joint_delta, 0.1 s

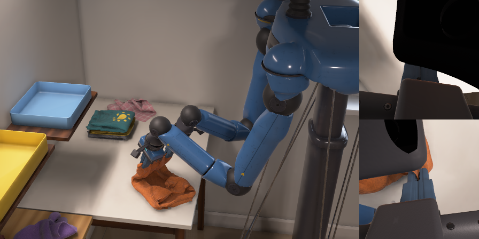R joints -37 5 120 -26 -111 -18, 446 -52 127, 39 -21 -90, 60 -68 42, 4. L joints -19 12 111 10 -100 -116, 527 20 127, 31 -29 -91, -60 68 -42, 5. Torso joints 652. Base. Camera 274 1537 1232, 7 -86 -51, -100 -8 0

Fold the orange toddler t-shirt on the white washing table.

R500500500499500500497 L500500500500500500502 B500500500
